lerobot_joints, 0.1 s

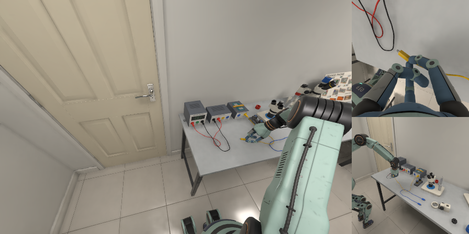R joints 51 49 77 33 64 45, 400 -377 840, 18 38 -91, -39 -82 -42, 13, tips 0 27 99, 4 2 144, -12 4 148. Torso joints 247. Base. Camera 54 192 1498, 70 -16 -70, -22 -98 0
{"j1.pos": 50.7, "j2.pos": 49.4, "j3.pos": 76.9, "j4.pos": 33.1, "j5.pos": 63.8, "j6.pos": 45.1, "grip.pos": 9, "thumb_x.pos": 0.0, "thumb_y.pos": 27.0, "thumb_z.pos": 99.1, "index_x.pos": 3.6, "index_y.pos": 2.1, "index_z.pos": 144.1, "middle_x.pos": -11.6, "middle_y.pos": 4.1, "middle_z.pos": 147.6, "t1.pos": 246.6, "forward.pos": 0.0, "left.pos": 0.0, "turn_left.pos": 0.0}

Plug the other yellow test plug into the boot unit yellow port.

{"j1.pos": 49.3, "j2.pos": 47.0, "j3.pos": 80.6, "j4.pos": 37.9, "j5.pos": 57.7, "j6.pos": 55.6, "grip.pos": 7, "thumb_x.pos": 0.0, "thumb_y.pos": 26.7, "thumb_z.pos": 98.7, "index_x.pos": -3.7, "index_y.pos": 0.0, "index_z.pos": 139.9, "middle_x.pos": -6.8, "middle_y.pos": 4.0, "middle_z.pos": 145.8, "t1.pos": 246.6, "forward.pos": 0.0, "left.pos": 0.0, "turn_left.pos": 0.0}
